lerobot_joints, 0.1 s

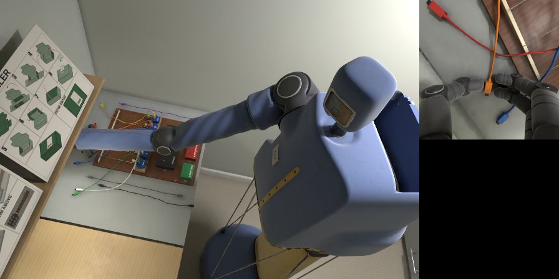R joints 47 3 11 35 66 -78 150, 923 -449 4, -7 -7 -99, -70 71 0, 19, tips 0 -22 158, 15 20 160, -15 20 160. Torso joints 933. Base. Camera 511 478 1557, -13 -54 -83, -99 5 12
{"j1.pos": 47.0, "j2.pos": 3.3, "j3.pos": 11.4, "j4.pos": 35.2, "j5.pos": 66.3, "j6.pos": -77.8, "j7.pos": 149.8, "grip.pos": 13, "thumb_x.pos": 0.0, "thumb_y.pos": -21.5, "thumb_z.pos": 158.2, "index_x.pos": 15.2, "index_y.pos": 20.2, "index_z.pos": 159.8, "middle_x.pos": -15.2, "middle_y.pos": 20.4, "middle_z.pos": 159.5, "t1.pos": 932.9, "forward.pos": 0.0, "left.pos": 0.0, "turn_left.pos": 0.0}

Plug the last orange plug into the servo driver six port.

{"j1.pos": 46.9, "j2.pos": 3.2, "j3.pos": 11.5, "j4.pos": 35.3, "j5.pos": 66.3, "j6.pos": -77.8, "j7.pos": 149.8, "grip.pos": 8, "thumb_x.pos": 0.0, "thumb_y.pos": -15.5, "thumb_z.pos": 158.2, "index_x.pos": 15.2, "index_y.pos": 15.2, "index_z.pos": 159.8, "middle_x.pos": -15.2, "middle_y.pos": 16.4, "middle_z.pos": 159.5, "t1.pos": 932.9, "forward.pos": 0.0, "left.pos": 0.0, "turn_left.pos": 0.0}
